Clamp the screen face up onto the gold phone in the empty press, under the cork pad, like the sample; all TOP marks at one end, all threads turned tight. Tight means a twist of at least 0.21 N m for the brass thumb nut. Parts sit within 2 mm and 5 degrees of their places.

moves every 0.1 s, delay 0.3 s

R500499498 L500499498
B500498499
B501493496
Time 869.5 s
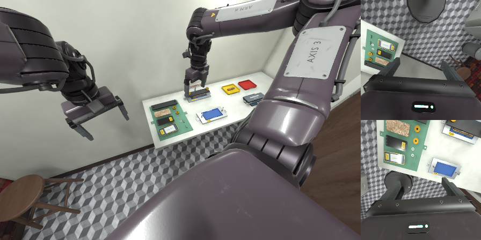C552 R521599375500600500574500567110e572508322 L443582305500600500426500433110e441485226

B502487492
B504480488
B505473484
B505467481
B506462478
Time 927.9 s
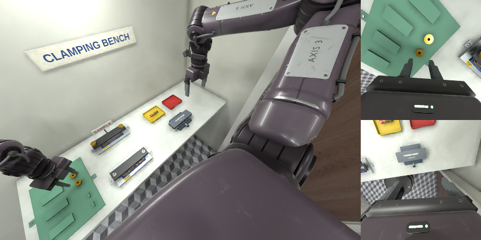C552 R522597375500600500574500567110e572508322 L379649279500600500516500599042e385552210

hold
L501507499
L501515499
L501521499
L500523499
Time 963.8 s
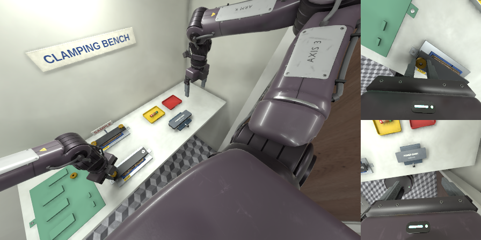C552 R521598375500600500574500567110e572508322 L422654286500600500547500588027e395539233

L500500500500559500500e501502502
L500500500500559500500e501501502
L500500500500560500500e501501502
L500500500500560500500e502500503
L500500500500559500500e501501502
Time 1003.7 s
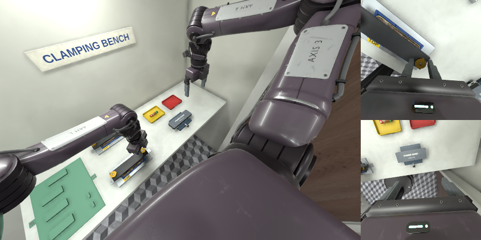C552 R521598375500600500574500567110e572508321 L451654316500600500498500600037e418558255

L500500498500441500500e503500502
L500499498500441500500e502499501
L500499498500440500500e502500501
L500499499500440500500e503500502
L500499499500444500463
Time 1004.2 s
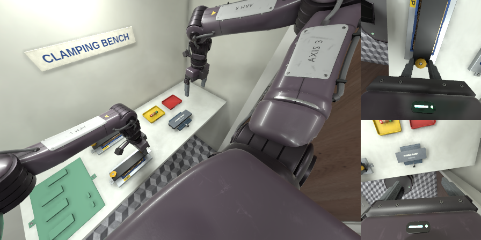C552 R521598375500600500574500567110e572508321 L451654316500600500409500541037e418558255

L500499498500460500500
L500500498500477500500e503504502
L499499499500490500500
hold
hold
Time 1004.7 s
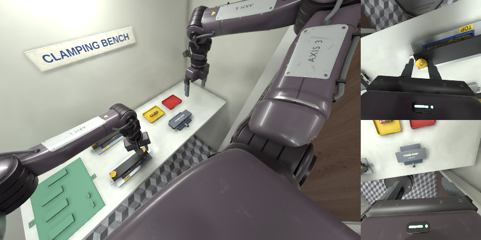C552 R521598375500600500574500567110e572507321 L451654316500600500412500452037e418559255

hold
hold
L501499499501524500500
L501499499501549500500
L501499499500558500500
L501499499500558500500e507484504
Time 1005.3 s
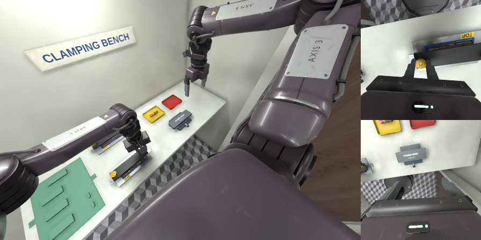C552 R521598375500600500574500567110e572507321 L451654316500600500408500460027e418558255

L501499499500558500500
L500499499500559500500e508482506
L500499499500559500500
L500499499500558500500
L500499499500558500500e504495502
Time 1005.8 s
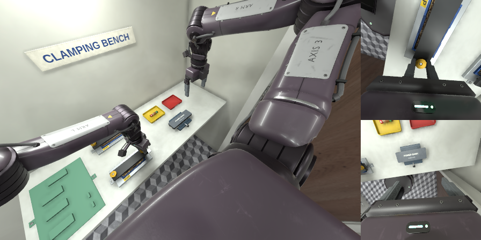C552 R521598375500600500574500567110e572508322 L451654316500600500423500564027e421550258

L500499499500559500500e501501501
L500499499500559500500e501502501
L500499499500558500500e504499502
L500499499500558500500e502501501
L500499499500558500500e502503501
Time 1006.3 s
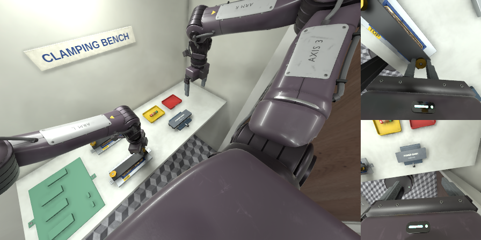C552 R521597375500600500574500567110e572507321 L451654316500600500522500597027e422546258

L500499499500558500500e502505501
L500499499500559500500e501503501
L500499499500559500500e504499502
L500499499500558500500e504499502
L500499499500558500500e504500502
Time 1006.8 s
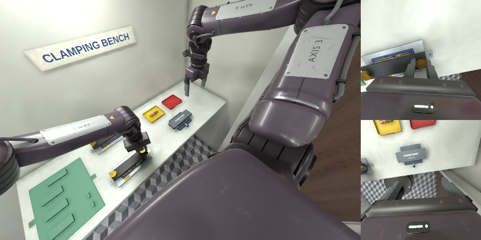C552 R521597375500600500574500567110e572507321 L451654316500600500597500524027e422546258

L501499499500559500500e502504501
L501499499500559500500e501503501
L501499499500556500510e504501502
L501499499500540500500
L501499499500522500500e501503501
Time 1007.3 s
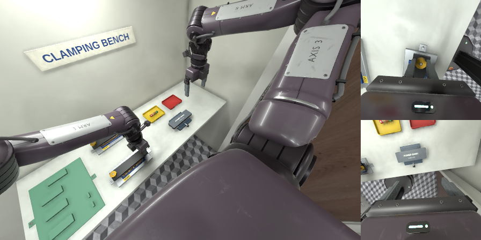C552 R521597375500600500574500567110e572507321 L451653316500600500565500424027e422545258

L501499499500510500500
hold
hold
hold
hold
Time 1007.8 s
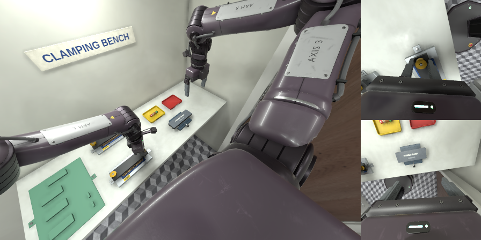C552 R521597375500600500574500567110e572507321 L451654316500600500529500404037e422545258

hold
hold
hold
L500499498500500500507
hold
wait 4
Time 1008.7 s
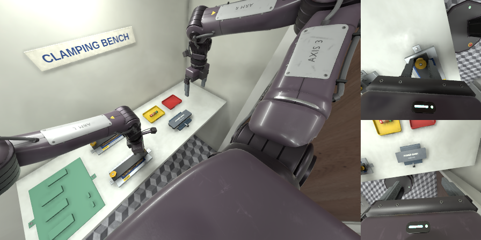C552 R521597375500600500574500567110e572507321 L451654316500600500529500404041e422545258

L499494498
L498485497
L494482492500490500500
L487485485500473500500
L483491481500459500500
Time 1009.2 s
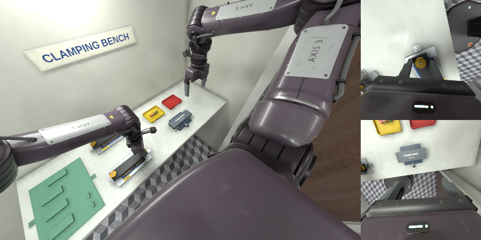C552 R521597375500600500574500567110e572507321 L451651316500600500529500404044e421544257

L483495481500453500500
L485497483500451500500
L486498484500450500500
L486499483500450500500
Re497500502 L485499483500450500500e486504486
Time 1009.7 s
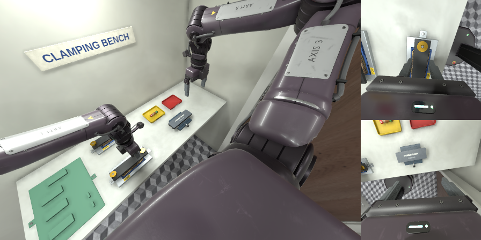C552 R521597375500600500574500567110e572507321 L443646308500600500586500448044e409546249

L485499484500450500500e487499487
L486499484500451500500e488500487
Re496499502 L486500483500451500500e489500487
Re496500501 L485500483500450500500e489503486
Re495500501 L485500484500450500500e490501486
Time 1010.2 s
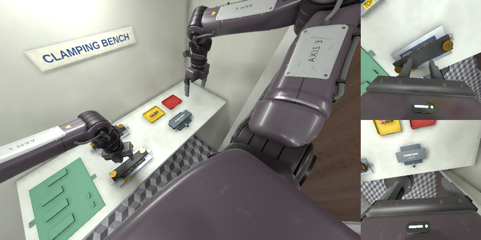C552 R521598375500600500574500567110e572508322 L435646299500600500592500539044e400549240

Re496499501 L485500484500450500500e491500486
L484503482500453500500e488505483
L482506479500457500500
L484511481500469500500
L491517489500486500500
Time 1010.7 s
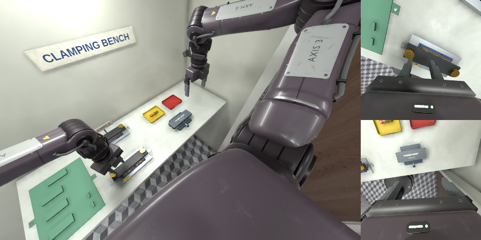C552 R521598375500600500574500567110e572507321 L427647291500600500524500597044e393549231

L497516496
L500508499
L501502499500500500460
L500500498500500500460
L499499498500500500460
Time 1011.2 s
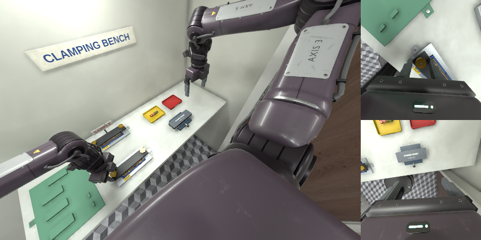C552 R522598375500600500574500567110e572507321 L422654286500600500495500600044e391554226

hold
L500499499500500500470
hold
hold
hold
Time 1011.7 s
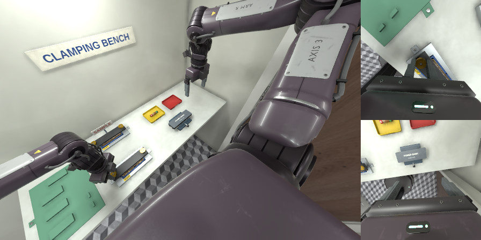C552 R521598375500600500574500567110e572507321 L422654286500600500495500600027e391554226

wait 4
L500499499500503500500
L500499499500517500500
L500499499500532500500
L500499499500539500500e503489507
L500499499500541500500
L500499499500541501500
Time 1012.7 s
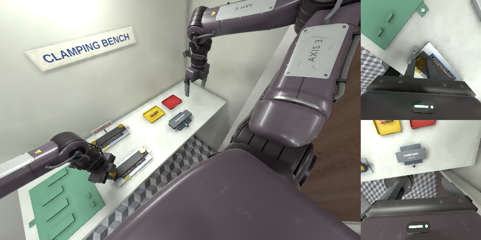C552 R521598375500600500574500567110e572507321 L422654286500600500520500598027e391553227

L500499499500541501500
L500499499500540500500
L500499499500539500500e503488505
L500499499500536500500
L500499499500534500500
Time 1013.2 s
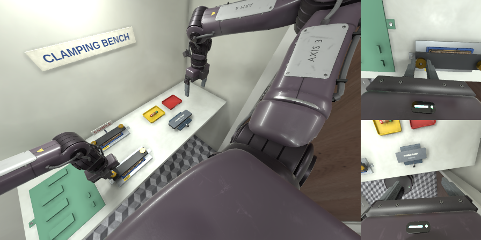C552 R521598375500600500574500567110e572507322 L422654286500600500582500557027e392547229

L500499499500531500500
L500499499500529500500
L500499499501526500500
L500499499501524500500
L500499499500523500500e505492506
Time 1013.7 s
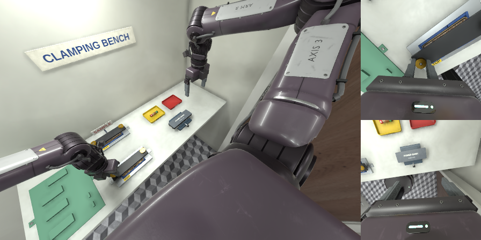C552 R521598375500600500574500567110e572507321 L422654286500600499600500501027e394543231

L500499499500521500500
L500499499500519500500
L500499499500518500500
L500499499500516500500
L500499499500515500500
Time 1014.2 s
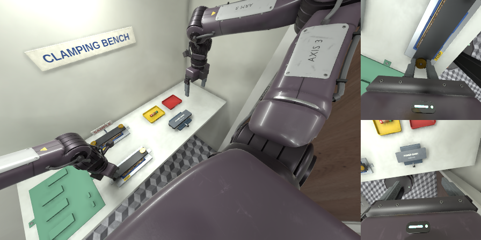C552 R521598375500600500574500567110e571507321 L422654286500600500593500462027e395539233

L500499499500514500500
L500499499501514500500e500500500
L500499499501513500500e499506500
L500499499500511500500
L500499499500510500500
